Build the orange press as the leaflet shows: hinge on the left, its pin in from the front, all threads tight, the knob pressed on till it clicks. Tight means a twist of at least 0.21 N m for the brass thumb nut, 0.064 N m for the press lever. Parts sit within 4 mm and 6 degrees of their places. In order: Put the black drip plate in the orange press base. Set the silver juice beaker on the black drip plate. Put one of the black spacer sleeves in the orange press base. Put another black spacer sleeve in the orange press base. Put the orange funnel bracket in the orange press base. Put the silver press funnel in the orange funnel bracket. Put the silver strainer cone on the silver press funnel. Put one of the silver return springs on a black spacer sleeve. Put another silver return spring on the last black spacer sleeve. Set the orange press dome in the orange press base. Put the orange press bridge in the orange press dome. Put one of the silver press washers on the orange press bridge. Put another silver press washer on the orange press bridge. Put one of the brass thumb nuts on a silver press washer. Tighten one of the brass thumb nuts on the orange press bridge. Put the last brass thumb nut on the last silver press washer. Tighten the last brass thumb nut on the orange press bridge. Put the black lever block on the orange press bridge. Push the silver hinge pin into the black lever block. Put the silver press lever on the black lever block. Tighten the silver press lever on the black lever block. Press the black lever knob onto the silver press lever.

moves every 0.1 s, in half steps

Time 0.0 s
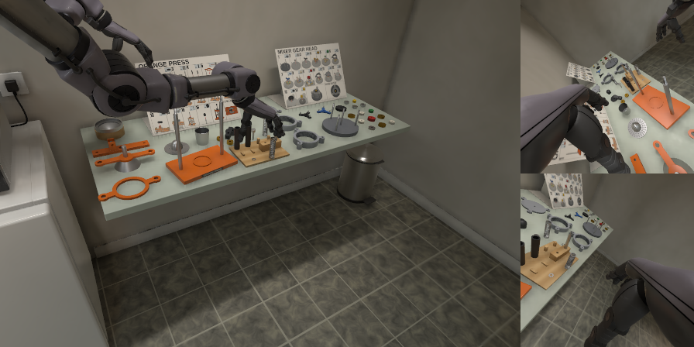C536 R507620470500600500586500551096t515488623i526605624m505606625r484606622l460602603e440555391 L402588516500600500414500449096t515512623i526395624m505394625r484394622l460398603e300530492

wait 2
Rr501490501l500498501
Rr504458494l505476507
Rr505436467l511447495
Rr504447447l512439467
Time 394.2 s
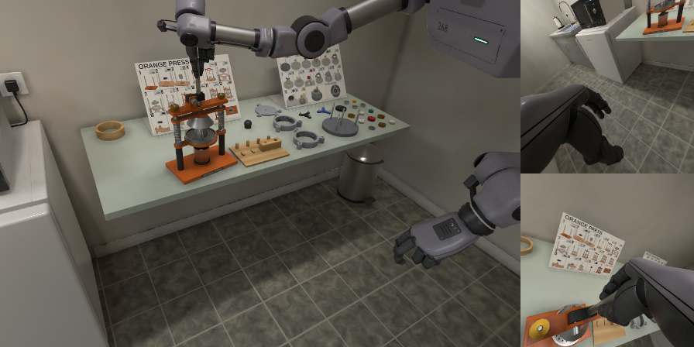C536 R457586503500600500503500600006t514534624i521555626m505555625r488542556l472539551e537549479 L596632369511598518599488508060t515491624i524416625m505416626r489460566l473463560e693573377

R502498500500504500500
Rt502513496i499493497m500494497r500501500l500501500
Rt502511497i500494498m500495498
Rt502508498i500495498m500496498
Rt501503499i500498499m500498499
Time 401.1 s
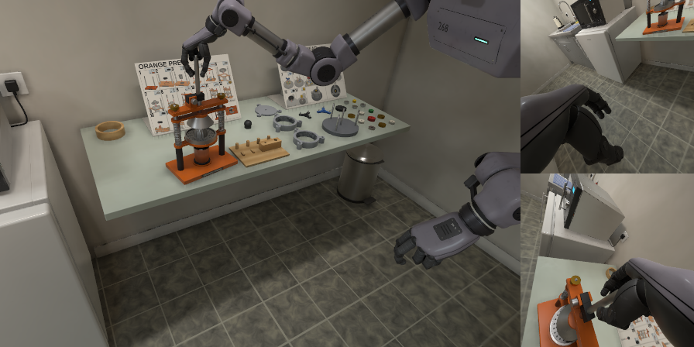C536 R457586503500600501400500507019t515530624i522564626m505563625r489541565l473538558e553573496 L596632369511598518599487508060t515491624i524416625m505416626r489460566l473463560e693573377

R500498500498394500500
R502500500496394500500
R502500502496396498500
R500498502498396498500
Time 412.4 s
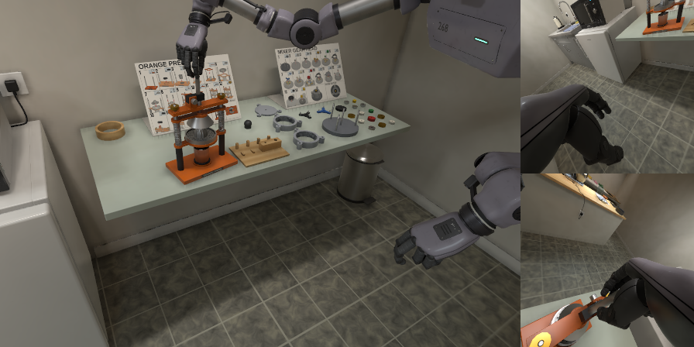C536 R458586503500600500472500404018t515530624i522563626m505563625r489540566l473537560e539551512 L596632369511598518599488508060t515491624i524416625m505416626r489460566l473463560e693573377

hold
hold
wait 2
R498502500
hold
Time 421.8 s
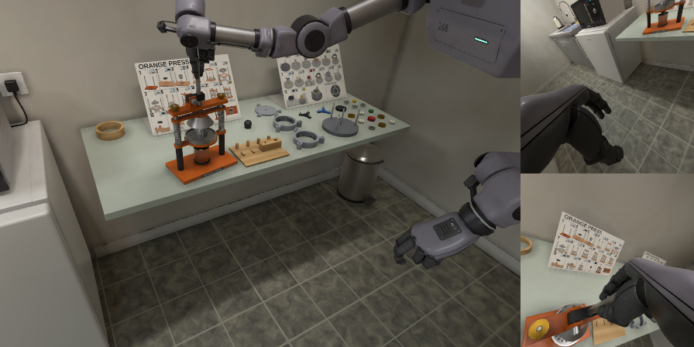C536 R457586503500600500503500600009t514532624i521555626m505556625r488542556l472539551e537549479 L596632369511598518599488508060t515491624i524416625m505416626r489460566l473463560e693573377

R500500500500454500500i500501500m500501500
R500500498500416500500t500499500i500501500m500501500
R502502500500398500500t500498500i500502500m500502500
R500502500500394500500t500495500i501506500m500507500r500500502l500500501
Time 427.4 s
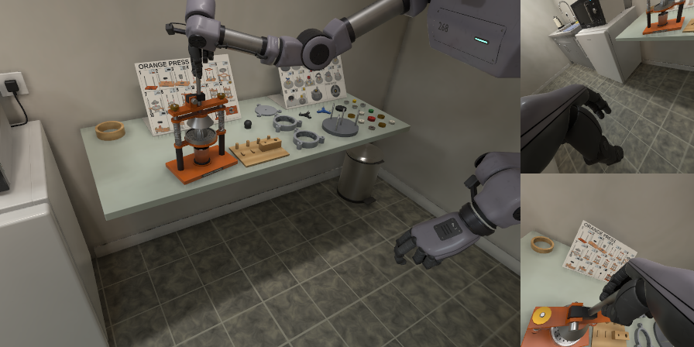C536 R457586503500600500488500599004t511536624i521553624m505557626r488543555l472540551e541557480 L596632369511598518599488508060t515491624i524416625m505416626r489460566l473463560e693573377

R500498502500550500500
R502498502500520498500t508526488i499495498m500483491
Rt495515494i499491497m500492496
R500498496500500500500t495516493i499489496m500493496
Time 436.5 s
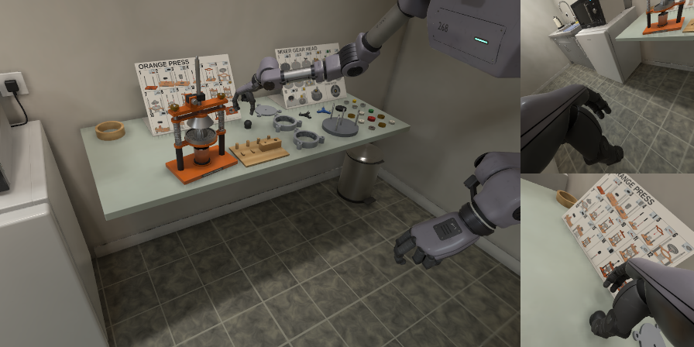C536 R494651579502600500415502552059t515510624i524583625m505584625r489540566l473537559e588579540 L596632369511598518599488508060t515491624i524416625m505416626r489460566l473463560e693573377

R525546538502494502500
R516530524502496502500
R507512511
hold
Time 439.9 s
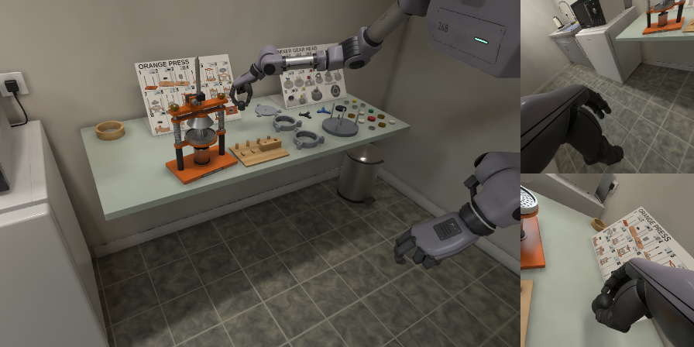C536 R490639571502600501402502520027t515526624i522567625m505567625r488541557l473539552e591575547 L596632369511598518599487508060t515491624i524416625m505416626r489460566l473463560e693573377

R464408436498466498500
R464408436498468498500r500501499l500501499
R464410436496468498500
R466410435496468498500
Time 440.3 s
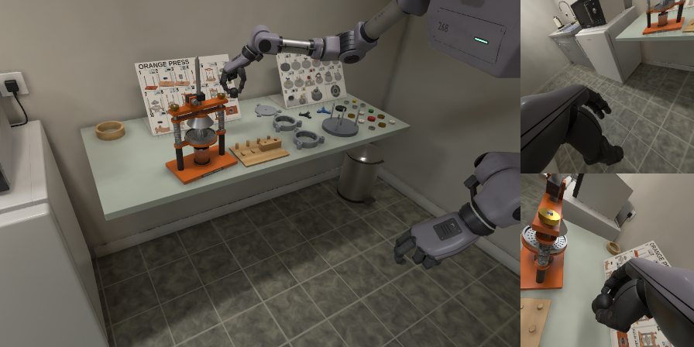C536 R482617556503600501400503493027t515526624i522567625m505567625r488543556l472540551e586571550 L596632369511598518599487508060t515491624i524416625m505416626r489460566l473463560e693573377

R468410435498468498500
R468410435498468500500
R468410435498468500500
R470410435498468500500
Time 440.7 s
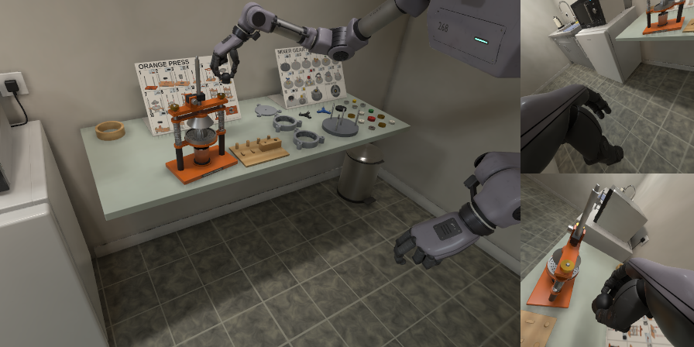C536 R475598542503600501405503470027t515526624i522567625m505567625r488543556l472540551e577569547 L596632369511598518599488508060t515491624i524416625m505416626r489460566l473463560e693573377

R470412435498468500500
R468410433498466500500
R468412431498466502500
R468414429498466502500
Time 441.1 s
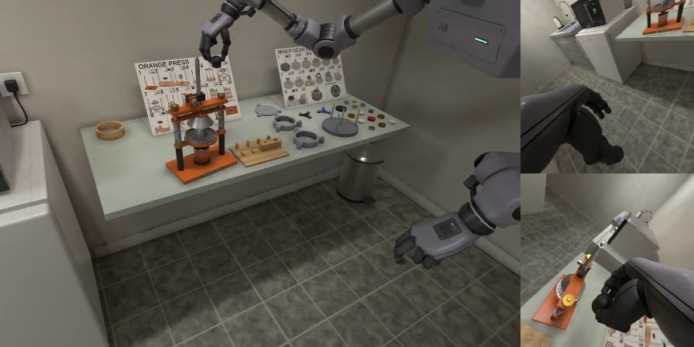C536 R469580527502600501415502447027t515526624i522567625m505567625r488543556l472540551e562565538 L596632369511598518599488508060t515491624i524416625m505416626r489460566l473463560e693573378

R469420427498466500500
R465426422498464500500
R463442418500464500500
R465462424500466500500
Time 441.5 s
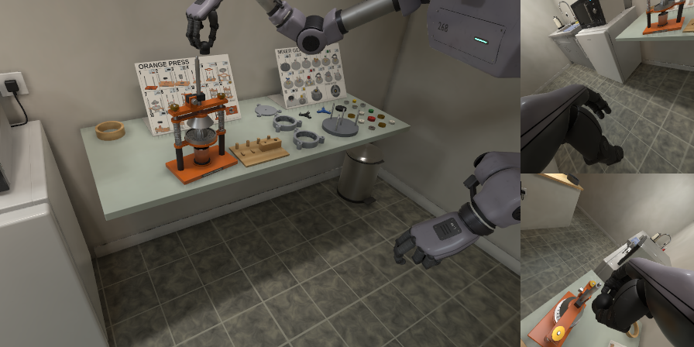C536 R462566511501600501432501427027t515526624i522567625m505567625r488543556l472540551e546557523 L596632369511598518599488508060t515491624i524416625m505416626r489460566l473463560e693573378

R468482435500470502500
R474498453500478502500
R488504477500488500500
hold
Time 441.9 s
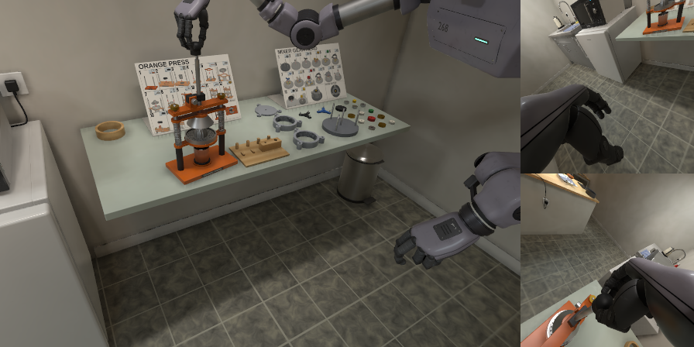C536 R457565502501600501443501418027t515526624i522567625m505567625r488543556l472540551e539552513 L596632369511598518599488508060t515491624i524416625m505416626r489460566l473463560e693573378

hold
hold
R500504498502508496500
R500506498505514492500
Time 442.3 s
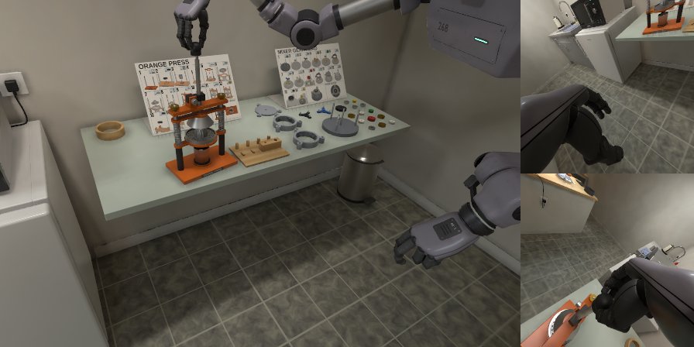C536 R457565502503600502440503420027t515526624i522567625m505567625r488543556l472540551e539552512 L596632369511598518599487508060t515491624i524416625m505416626r489460566l473463560e693573377

R500508498503510492500
R500510500
R500510500
R502510500
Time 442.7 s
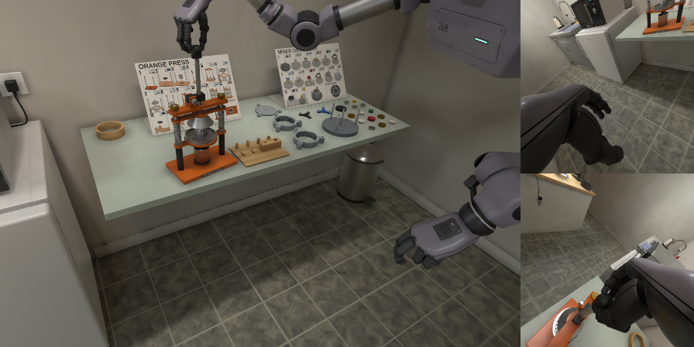C536 R458567502505600502438505422027t515526624i522567625m505567625r488543556l472540551e539552511 L596632369511598518599487508060t515491624i524416625m505416626r489460566l473463560e693573377

hold
Rt503533487
hold
hold
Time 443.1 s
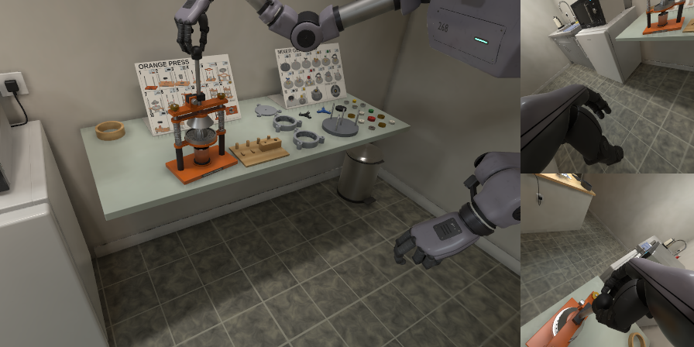C536 R458568502505600502438505422027t514526624i522567625m505567625r488543556l472540551e539553511 L596632369511598518599488508060t515491624i524416625m505416626r489460566l473463560e693573377

R500506500
R498512500
R500514500
R500518500
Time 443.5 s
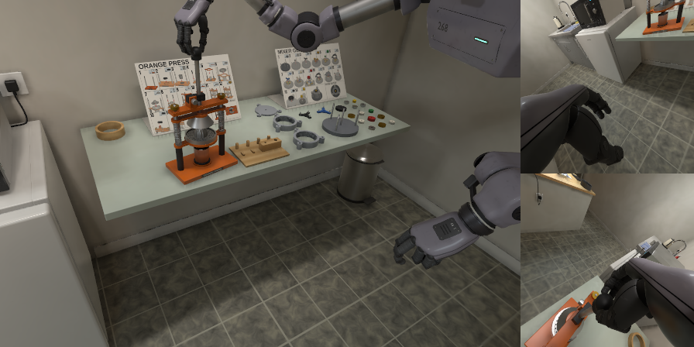C536 R457569502505600502438505422027t514525624i522566625m505567625r488543556l472540551e540553511 L596632369511598518599488508060t515491624i524416625m505416626r489460566l473463560e693573377

R502520500
R502524498
hold
R504520498t505536486i499484495m500484494
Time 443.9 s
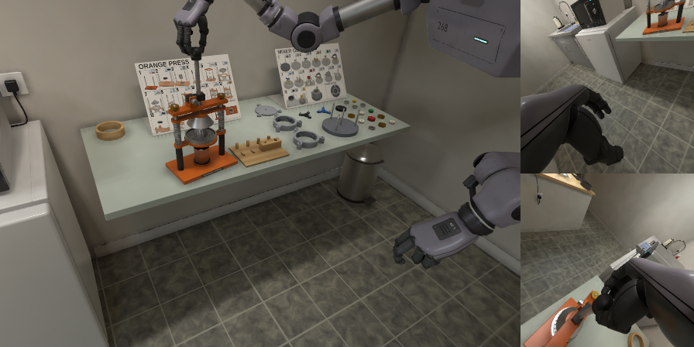C536 R457569502504600502438505422027t514524624i522565624m505566624r488543556l472540551e540553511 L595632369511598518599488508060t515491624i524416625m505416626r489460566l473463560e693573377

R504512498
R504506498
R502498498
R502492500
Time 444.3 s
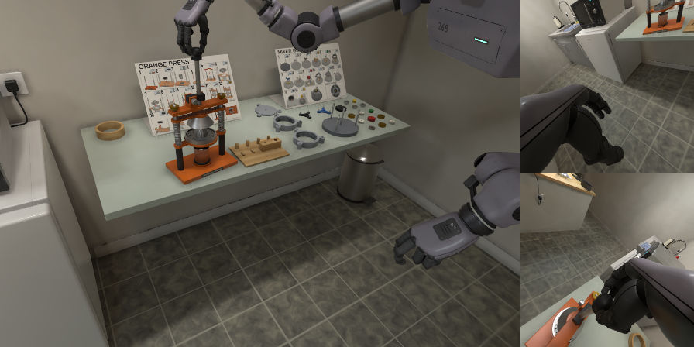C536 R458569502505600502438505422027t514524624i522566625m505566625r488543556l472540551e540553511 L596632369511598518599488508060t515491624i524416625m505416626r489460566l473463560e693573377

R500492500
hold
hold
hold
R500496502502502500500t503527492i499487497m500487495
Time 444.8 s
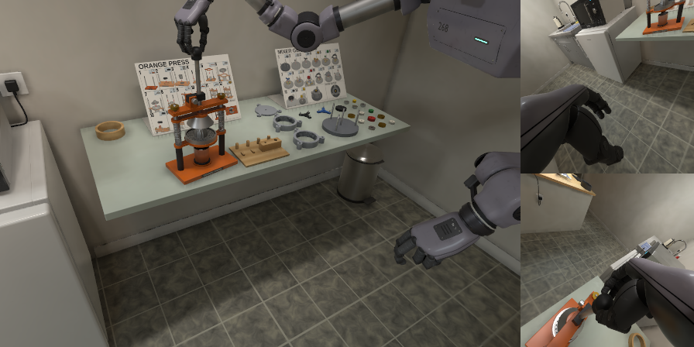C536 R458568502505600502438505422027t514525624i522566625m505567625r488543556l472540551e539553511 L596632369511598518599487508060t515491624i524416625m505416626r489460566l473463560e693573377

Rt501509498i500496499m500495498
R500496500500502500500t500499500i500500499m500501500
Ri500501500
Ri500501500
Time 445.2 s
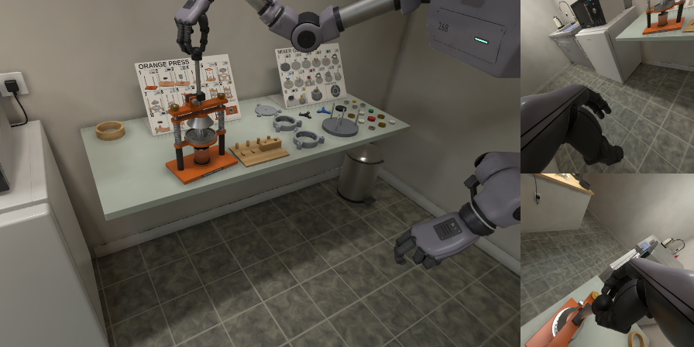C536 R458568502505600502437505423031t514522624i522567625m505568625r488543556l472540551e540553511 L596632369511598518599487508060t515491624i524416625m505416626r489460566l473463560e693573377

Rt500500499i500501500m500501500
Rt500498500i500503500m500503500
Rt501494500i501507500m500506500r500499503l500499502
Rt501493500i501507500m500507500r500498506l501498505
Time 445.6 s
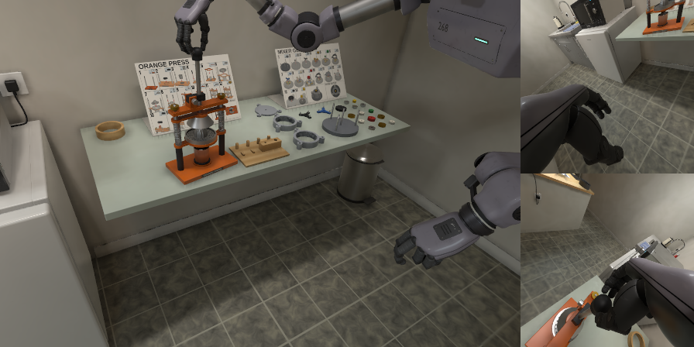C536 R458567502505600502437505423036t514520624i523571625m505571625r488542556l472540551e540553511 L596632369511598518599488508060t515491624i524416625m505416626r489460566l473463560e693573377

Rt501496500r500497507l501498506
Rt500499500i500502500r500499506l500499505
R500490500i500502500m500502500r500500504l500500504
R498468500m500501500r500500503
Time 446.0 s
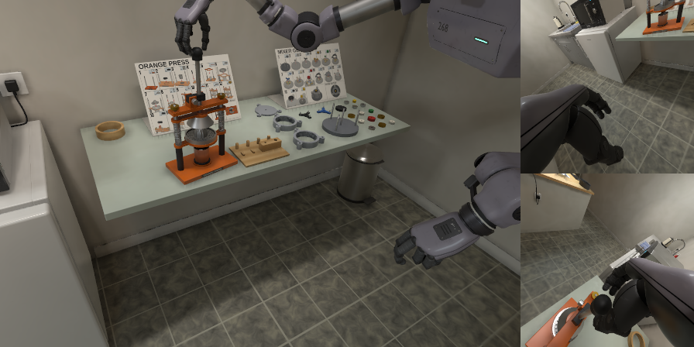C536 R458567502505600502437505423045t515516624i523576625m505576625r489540564l473538558e539553511 L596632369511598518599487508060t515491624i524416625m505416626r489460566l473463560e693573377

R510454503
R533450507498500502500
R563456514
R585466518498500500500
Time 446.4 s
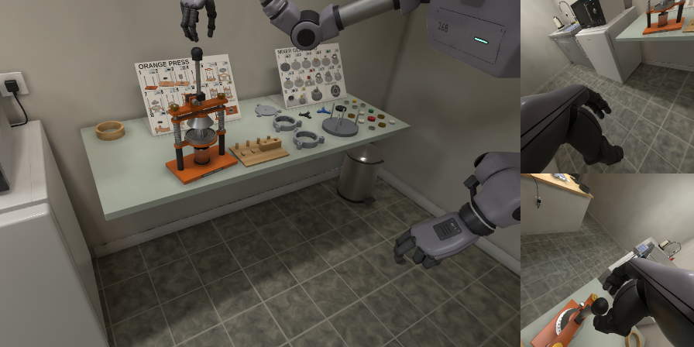C536 R464557504504600502437504423046t515516624i523577625m505577625r489540566l473538559e541553516 L596632369511598518599487508060t515491624i524416625m505416626r489460566l473463560e693573377

R595472519
R601472519
R601472519
R599472517
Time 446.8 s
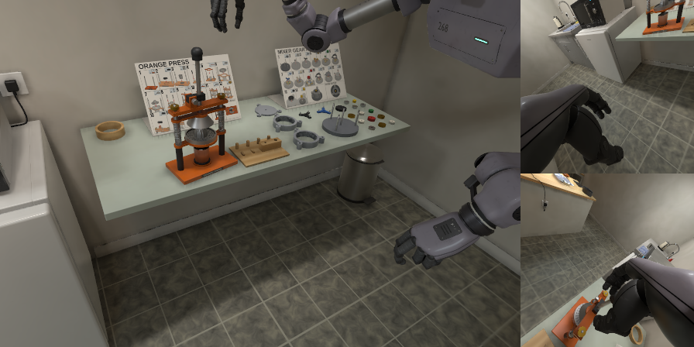C536 R485550508503600502436503423046t515516624i523577625m505577625r489540566l473538559e554558536 L596632369511598518599487508060t515491624i524416625m505416626r489460566l473463560e693573377

R589474514500500496500
R575478511
R550486505
R522494502
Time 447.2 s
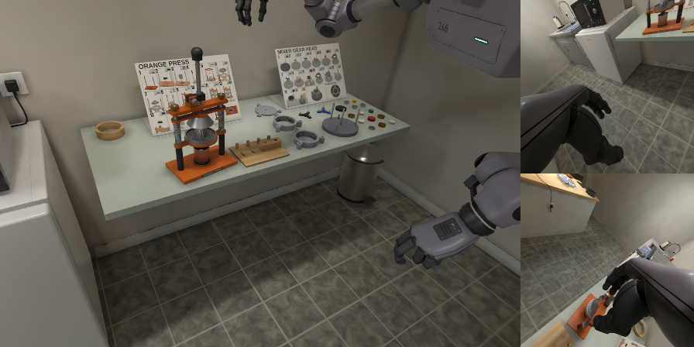C536 R501546510504600503436505423046t515516624i523577625m505577625r489540566l473538559e567550555 L596632369511598518599487508060t515491624i524416625m505416626r489460566l473463560e693573377

hold
hold
R500500500
hold
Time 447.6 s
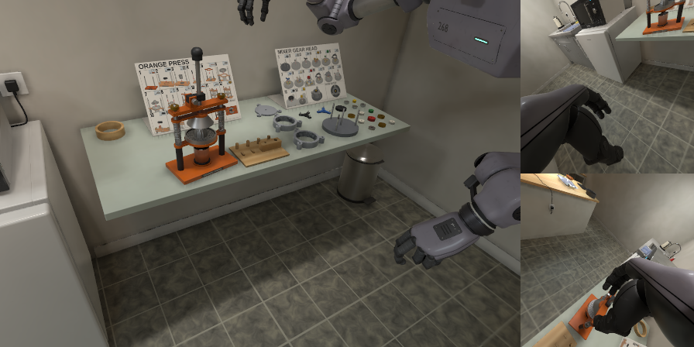C536 R501546510505600502436505423046t515516624i523577625m505577625r489540566l473538559e568549557 L596632369511598518599487508060t515491624i524416625m505416626r489460566l473463560e693573377

hold
hold
hold
hold
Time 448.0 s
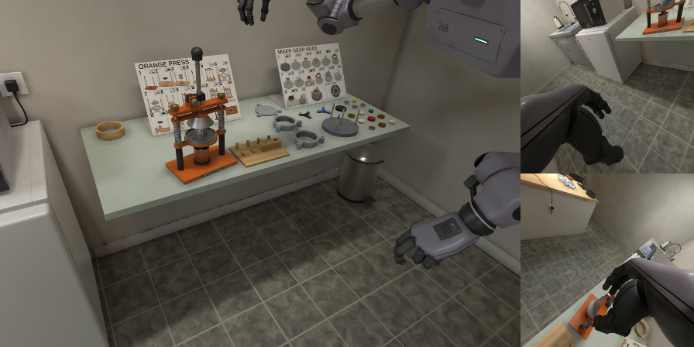C536 R501546510505600502436505423046t515516624i523577625m505577625r489540566l473538559e568549557 L596632369511598518599488508060t515491624i524416625m505416626r489460566l473463560e693573377

hold
hold
hold
hold
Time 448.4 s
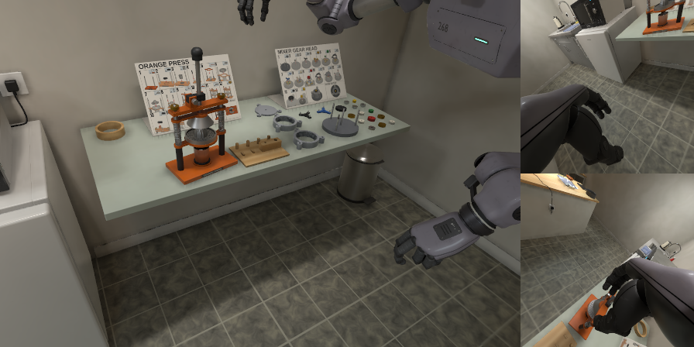C536 R501546510505600502436505423046t515516624i523577625m505577625r489540566l473538559e568549557 L596632369511598518599488508060t515491624i524416625m505416626r489460566l473463560e693573377

done
